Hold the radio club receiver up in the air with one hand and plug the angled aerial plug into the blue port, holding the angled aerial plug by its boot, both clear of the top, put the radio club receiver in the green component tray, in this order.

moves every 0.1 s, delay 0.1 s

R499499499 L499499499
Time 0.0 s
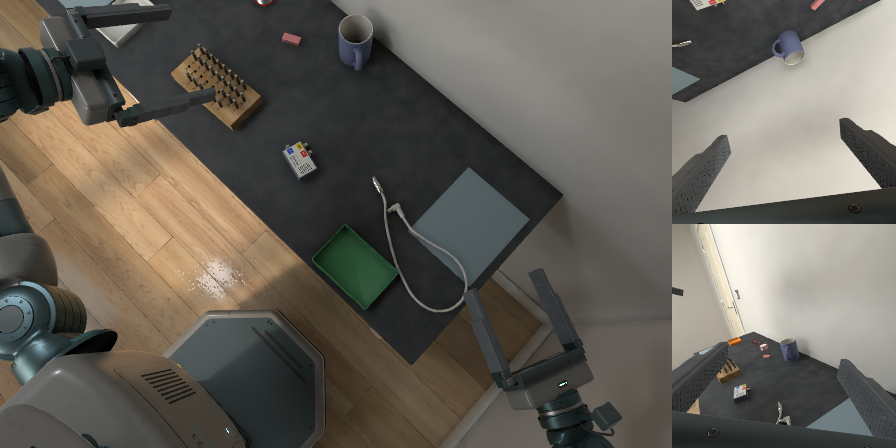C577 R565681268469507595589538526128e559738152 L447652349572550549453483587128e336668345

R499496499 L499497499
R499490499e500491501 L499490499e501492501
R500481499e500482501 L500481499e501482501
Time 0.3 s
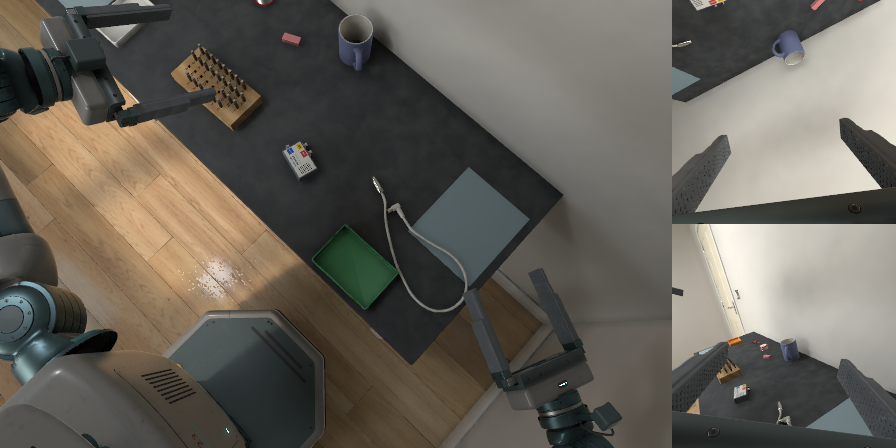C577 R565681268469507595589538526128e559738152 L447652349572550549453483587128e336667345

R500472499e501473501 L500471499e503474501
R499465499e503468502 L499465498e505470503
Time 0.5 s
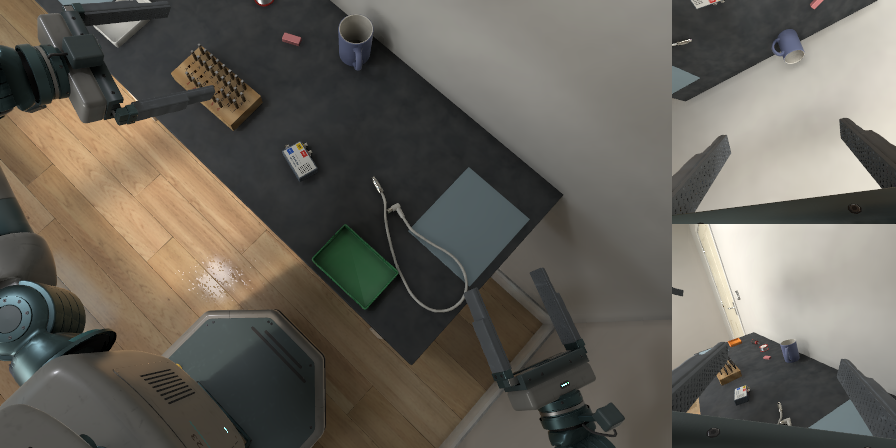C577 R565678268469507595589538526128e560735152 L447650349572550549453483587128e336666345

R499465499e503468502 L499465498e505470503
R499468499e501470502 L499468499e503471502
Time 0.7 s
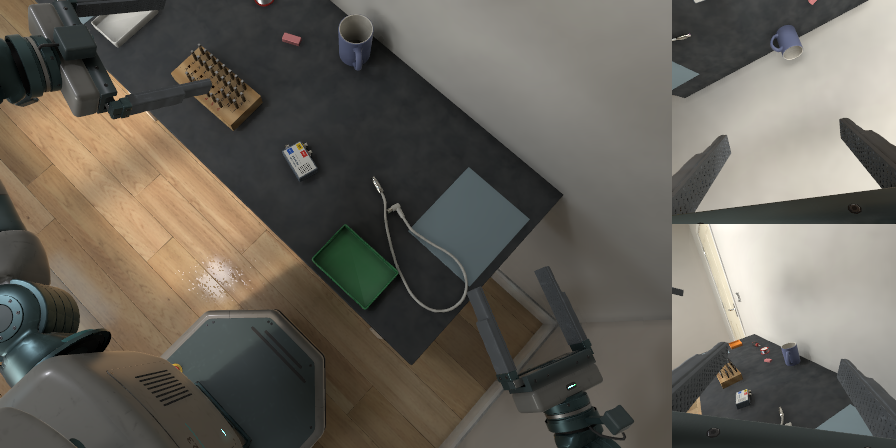C577 R565672268469507595589538526128e560728153 L447644349572550549453483587128e337658346

R500470499e500471501 L500469499e502471501
R500472499e498473500 L500472499e499472500
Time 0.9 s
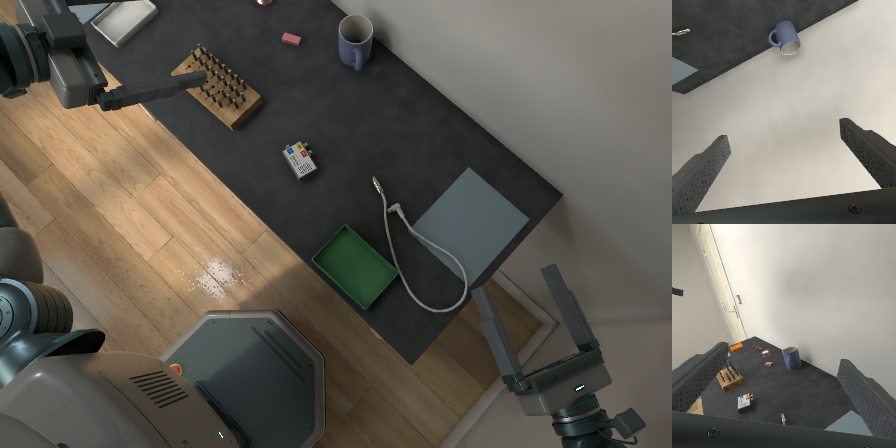C577 R565667268469507595589538526128e560723153 L447639349572550549453483587128e337654346

R500478499e496477499 L500478499e496475498
hold
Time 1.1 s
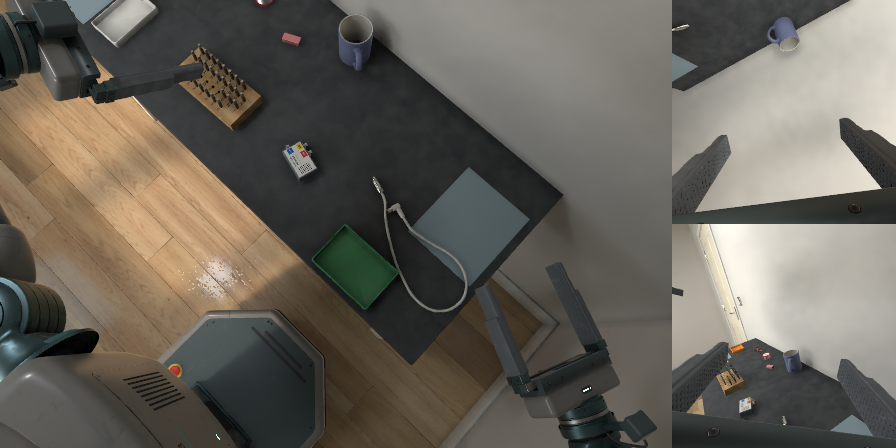C577 R565664268469507595589538526128e560721153 L447635349572550549453483587128e337652346

hold
R499498499
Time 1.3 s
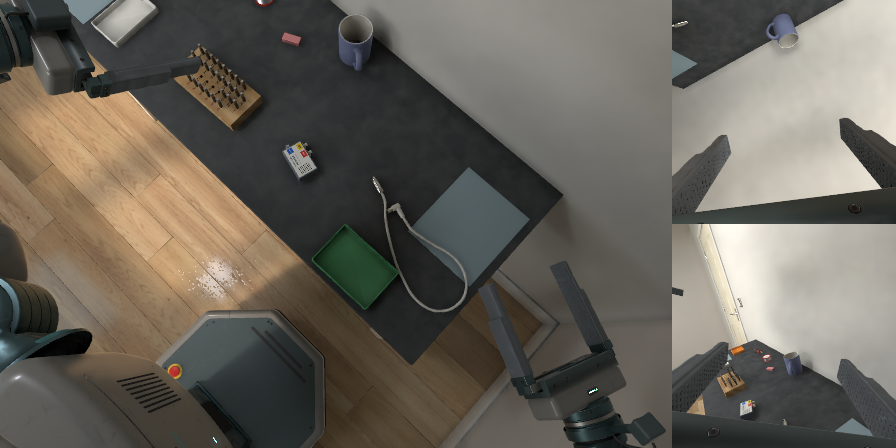C577 R565661268469507595589538526128e559718152 L447633349572550549453483587128e336648345

hold
hold
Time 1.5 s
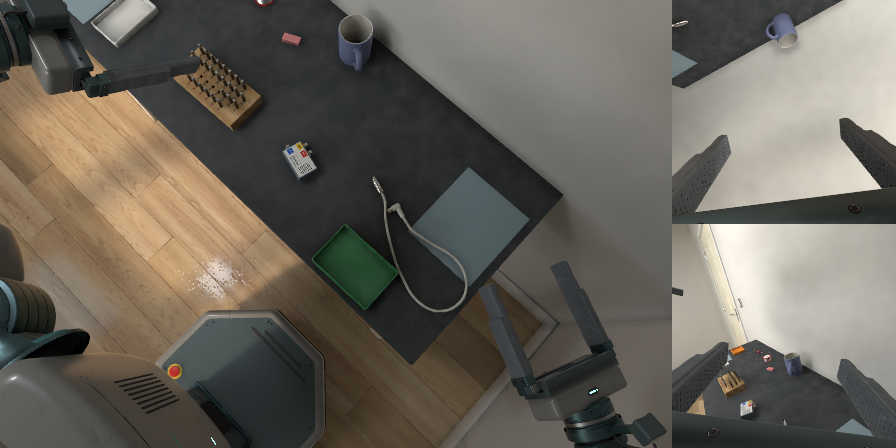C577 R565661268469507595589538526128e559718152 L447633349572550549453483587128e336648345

hold
R494503503499499500497
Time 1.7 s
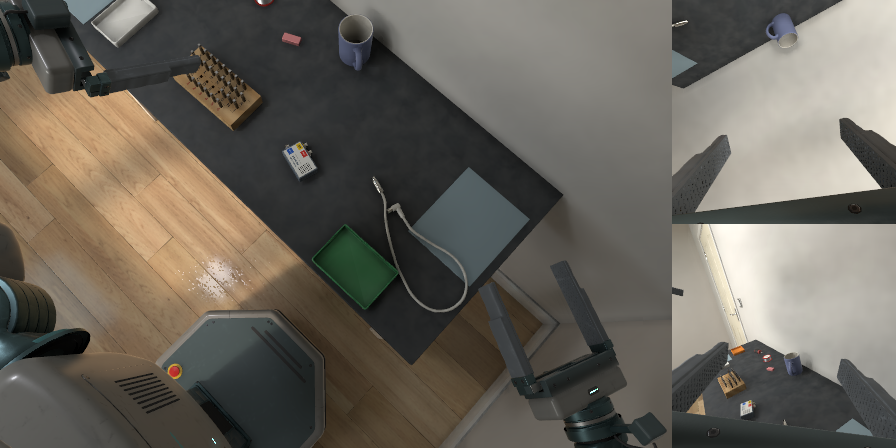C577 R565661268469507595589538526128e559718152 L447633349572550549453483587128e336648345

R488509508497498499488
R477520518493496499500
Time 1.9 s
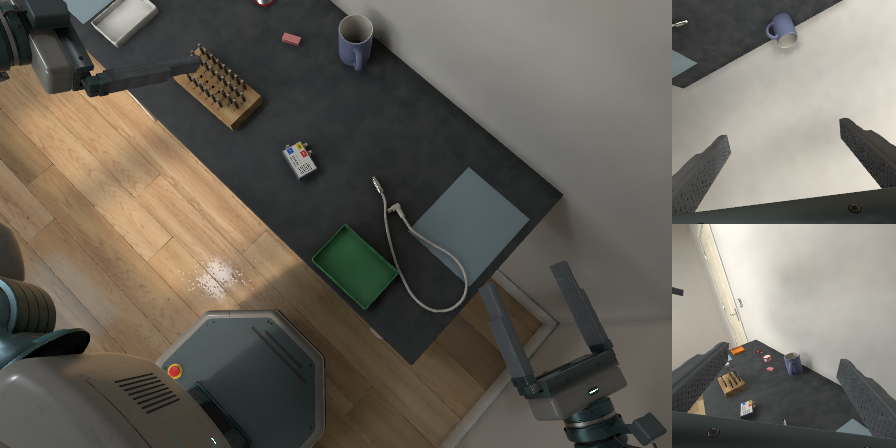C577 R565661268469507595589538526125e559718152 L447632349572550549453483587128e336647345

R468529526490495498491 L499499499
R459536532487493498500
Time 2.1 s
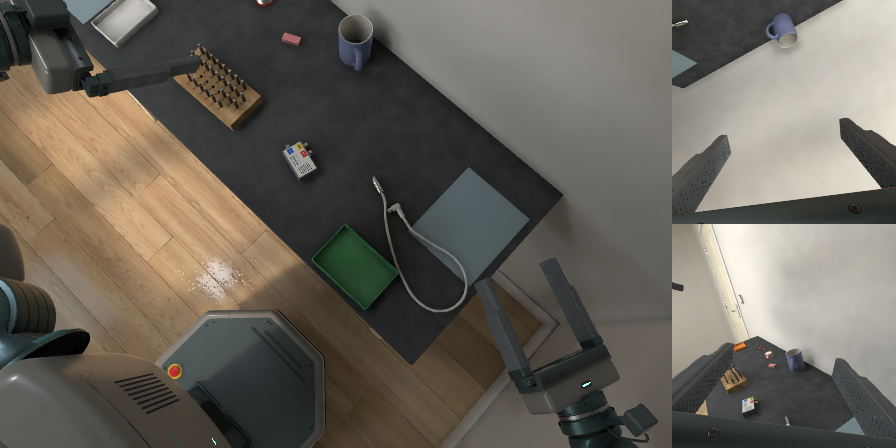C577 R561665272466511594588538527107e560717155 L447632349572550549453483587128e336647345

R455541535486492498490
R453542536485492498500e503501536
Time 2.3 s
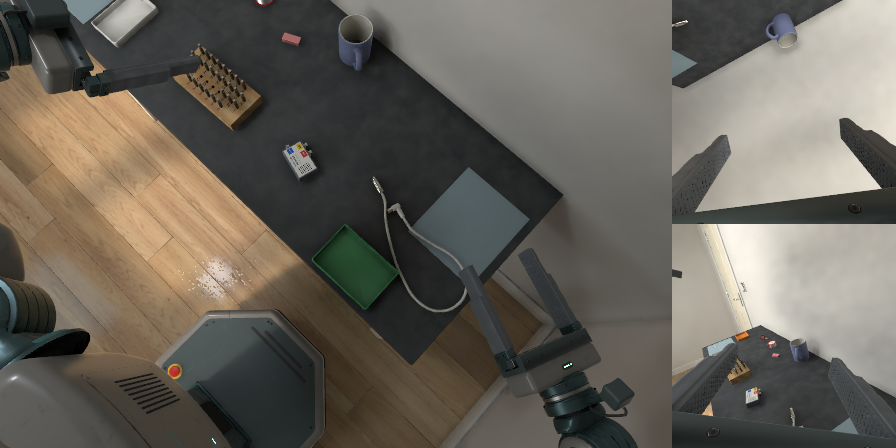C577 R556669276464516592588539527107e560717156 L447632349572550549453483587128e336647345

R452543537485491498491
R452543537485491498500
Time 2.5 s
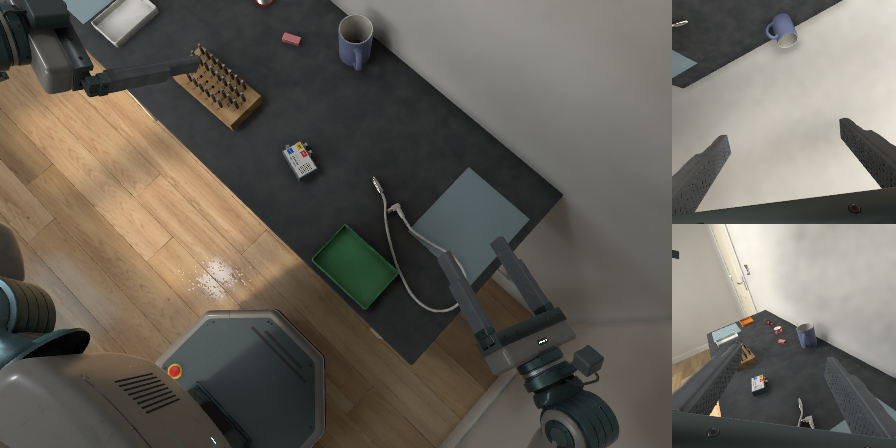C577 R549676281460524589587540528097e561717161 L447632349572550549453483587128e336647345

R452543537484490498490
R452544536484490498500
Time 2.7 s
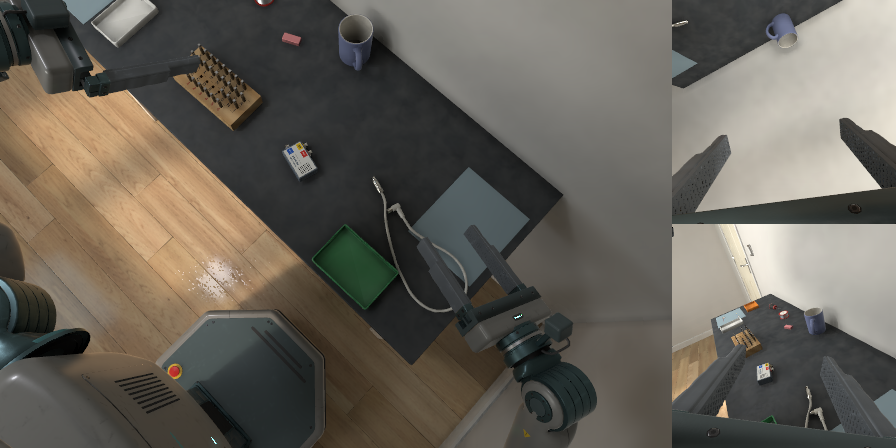C577 R542682287456531584586542529088e561718168 L447632349572550549453483587128e336648345

R452543536484490497495
R453542536485491495500
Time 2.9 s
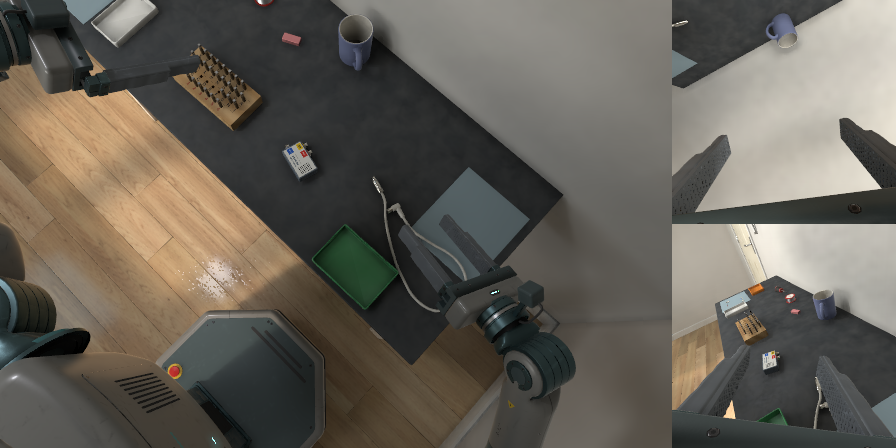C577 R532691295451540577584544530073e560718179 L447632349572550549453483587128e336648345

R454541536487491493500
R454541536490492489500
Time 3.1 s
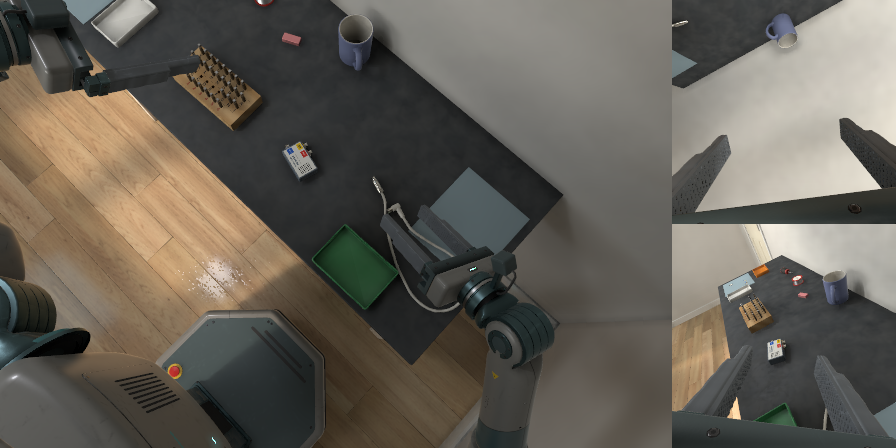C577 R527696299449546573584545531073e560717183 L447632349571550549453483587128e336648345

R454541537493493485500
R455540538496493482500e481502550
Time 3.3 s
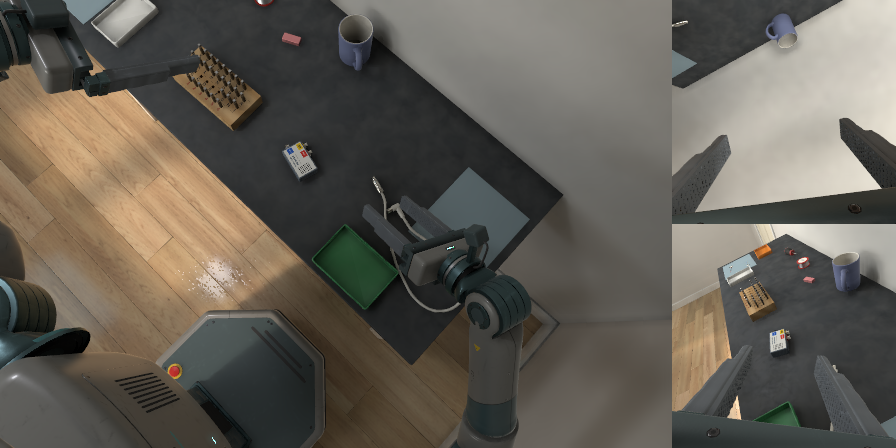C577 R518705307448554566585542533073e558717195 L447632349571550549453483587128e336648345

R455539538497493481500
R455539538498493481500
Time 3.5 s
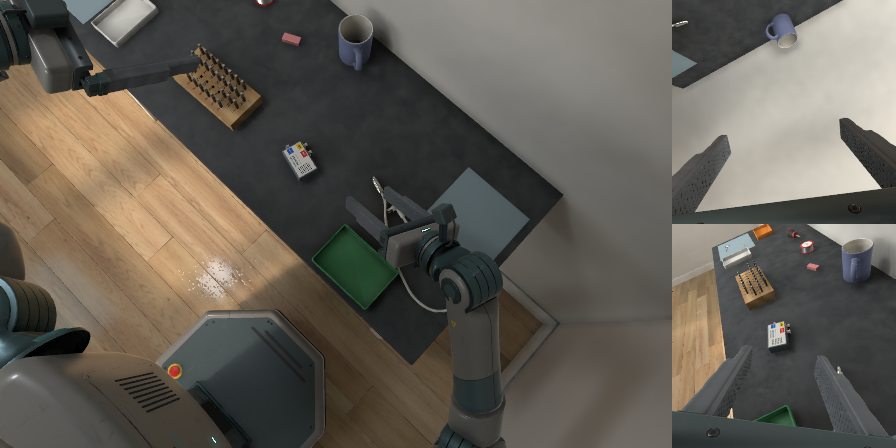C577 R511711313451560563587534535073e554717203 L447632349571550549453483587128e336648345

R455539538498492481500
R456538538498492480500
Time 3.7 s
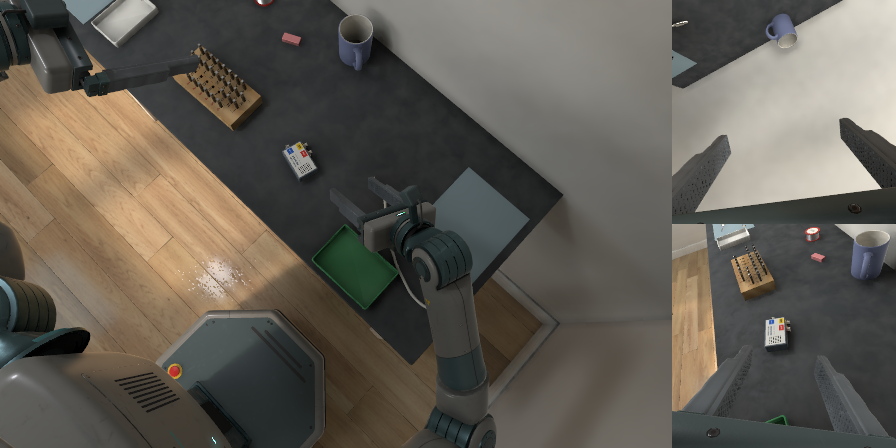C577 R506716318454565561588528537073e553717206 L447632349571550549453483587128e336648345

R456538538497491481500
R457537537497491481500
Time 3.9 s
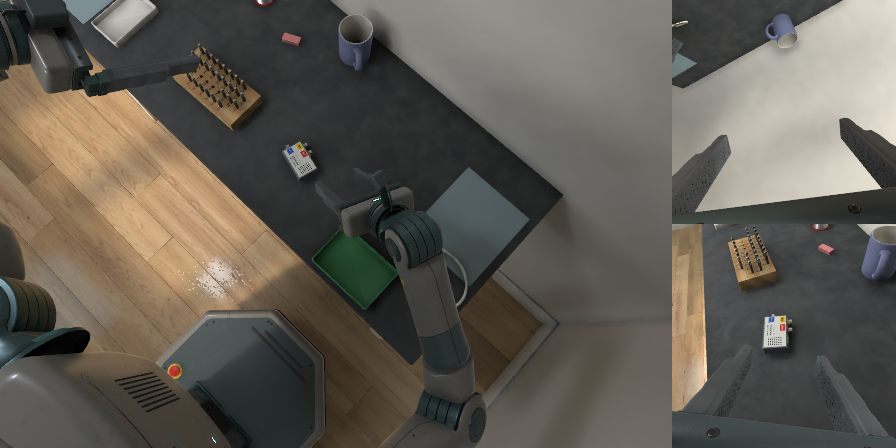C577 R497724326459571557589517542073e547716218 L447632349572550549453483587128e336648345

R460535535496492482500
R467528529497493485500
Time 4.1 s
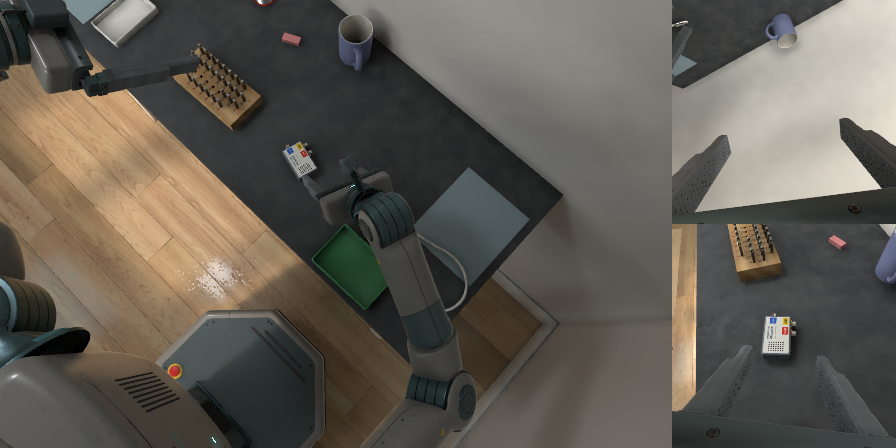C577 R490730332464576554588509547073e542714226 L447632349572550549453483587128e336647345

R475520521498495489500
R485511511
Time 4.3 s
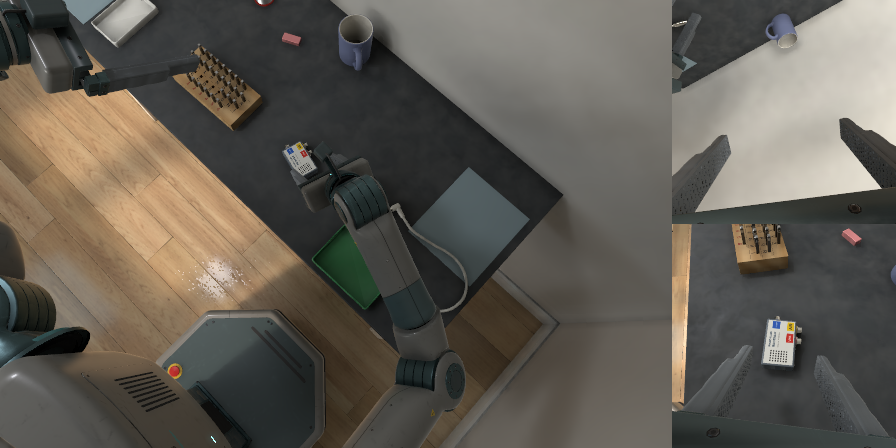C577 R486734336467580551587504549073e540713230 L447632349572550549453483587128e336647345

R493505504
hold
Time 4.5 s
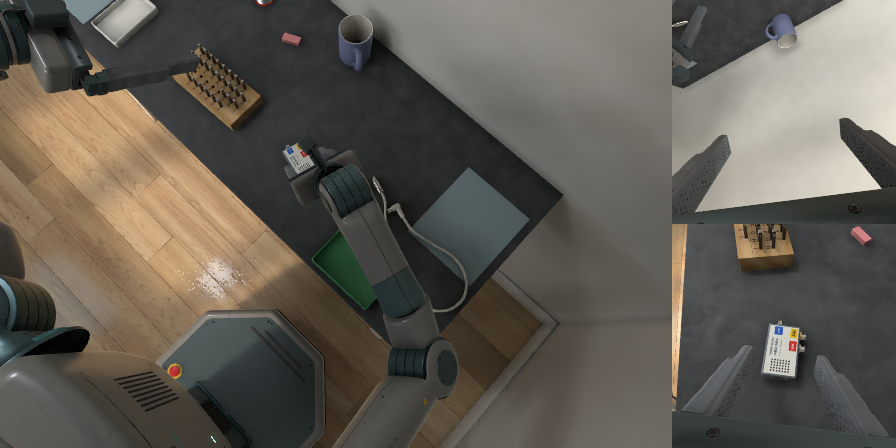C577 R483736338470581550586500551073e537712233 L446633349572550549453483587128e337647345

hold
hold
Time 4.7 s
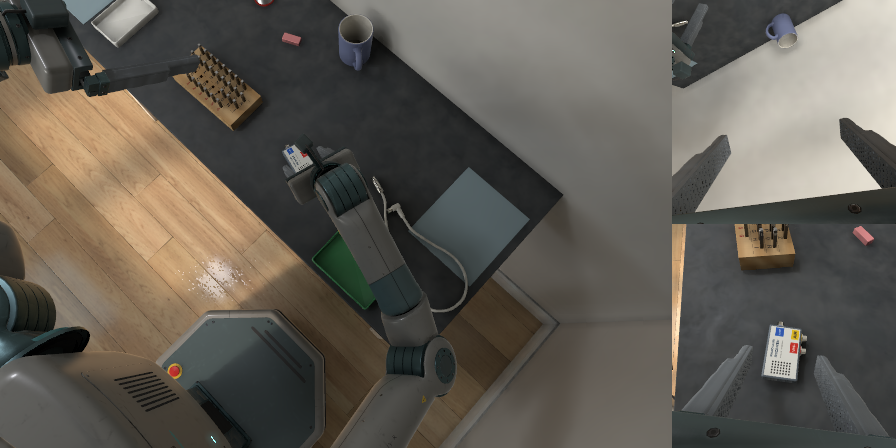C577 R482737339471582550586500551073e537712234 L447632349572550549453483587128e337647345

hold
hold
hold
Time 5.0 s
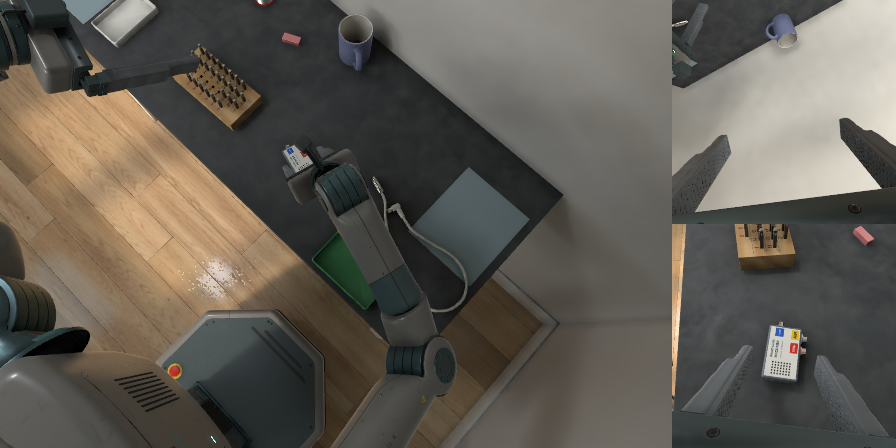C577 R482737339470582550586500551073e537712234 L447632349572550549453483587128e336647345

R500498498
hold
R500498498
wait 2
R499504500
R499511501
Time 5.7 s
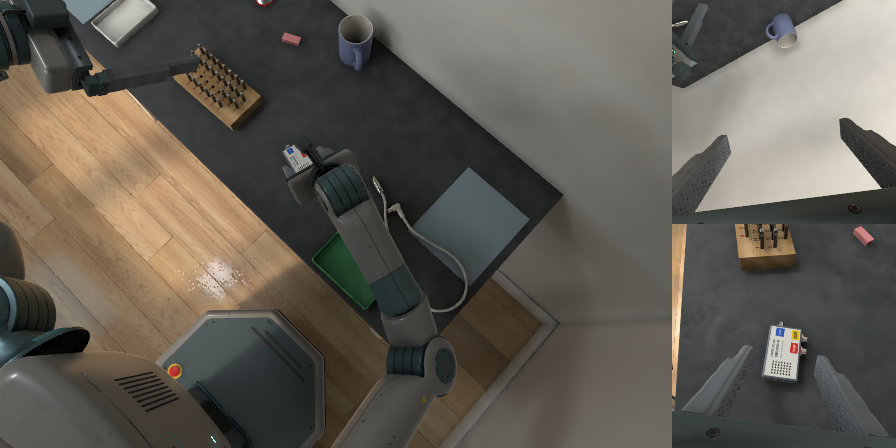C577 R482737339470582550586500551073e537712233 L447632349572550549453483587128e336647345

R497521502499500500500
R497528503
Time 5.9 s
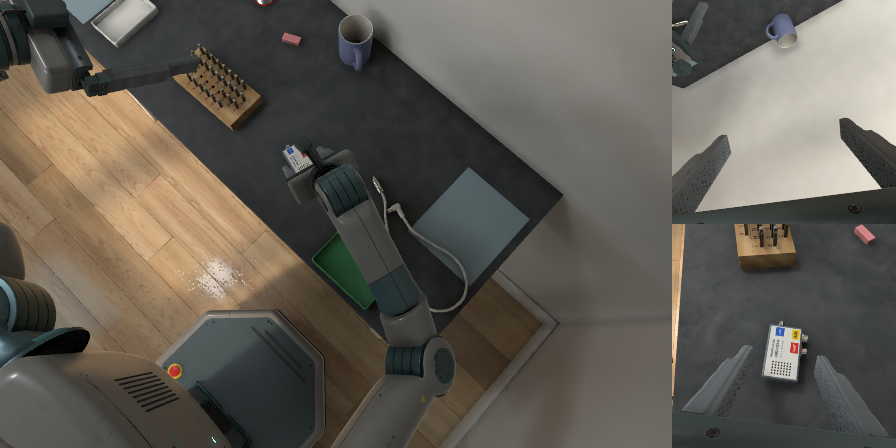C577 R482739339470582550586500551073e537713233 L447632349572550549453483587128e336647345

R497530503
R498529503
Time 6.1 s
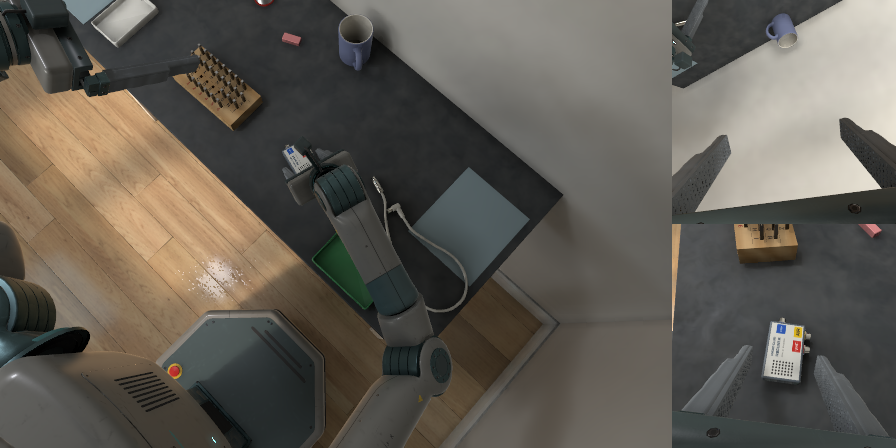C577 R481743340470582549586500551073e535714233 L447632349572550549453483587128e336647345

R499523501
R499517500
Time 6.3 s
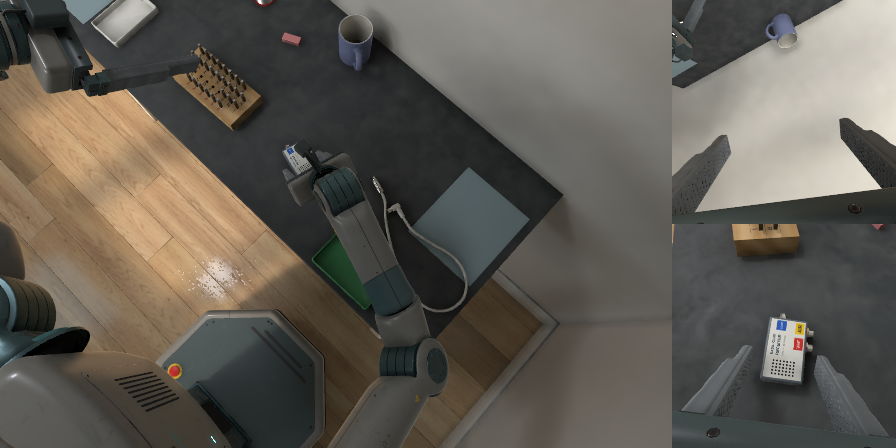C577 R481749340470582549586500551073e534717232 L447632349572550549453483587128e337647345

hold
R500504499
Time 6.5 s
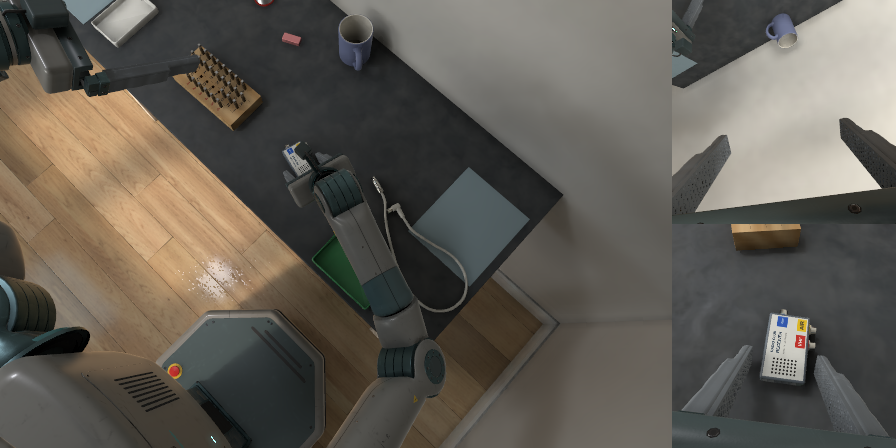C577 R481751341470582549586500551073e533718232 L447632349572550549453483587128e337647345

hold
hold
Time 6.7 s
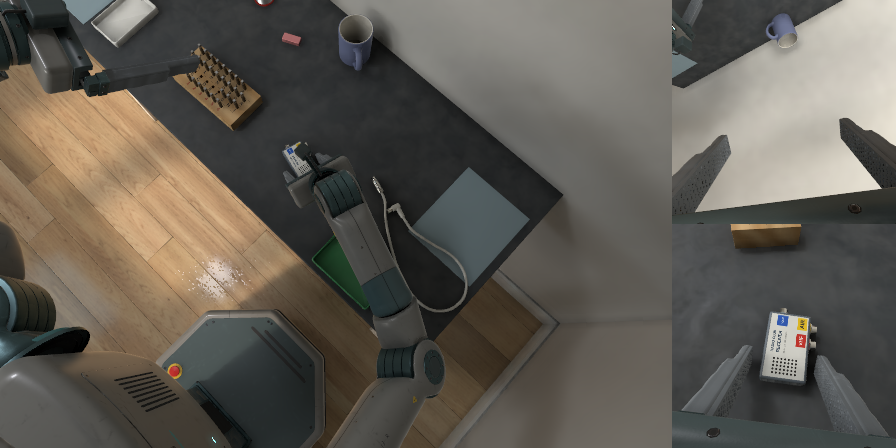C577 R481751341470582549586500551073e533718232 L447632349572550549453483587128e337647345

R500499499500500500465
hold
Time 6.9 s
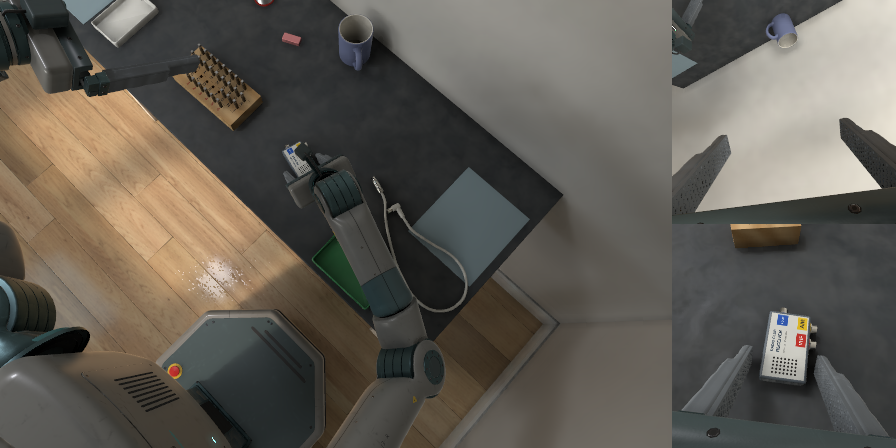C577 R481752341471582549586500551071e533718232 L447632349572550549453483587128e337647345

hold
hold
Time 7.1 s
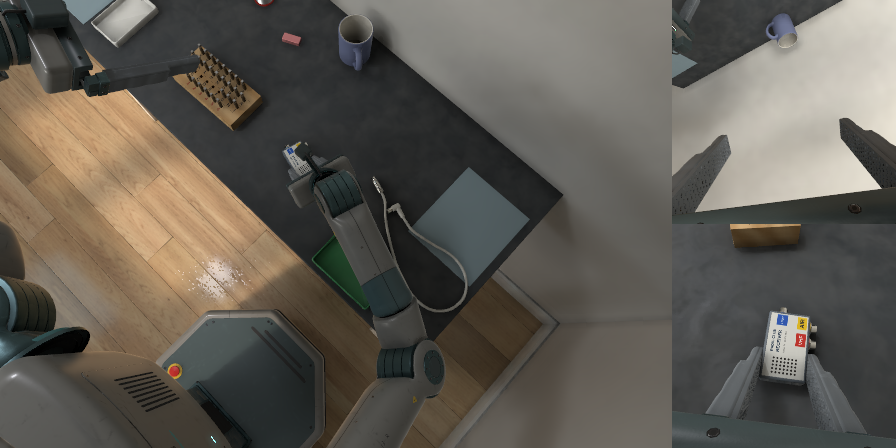C577 R481752341471582549586500551050e533718232 L447632349572550549453483587128e337647345

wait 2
R500492499 L504503497498499499495
R500484498e500497504 L509509495495499498484
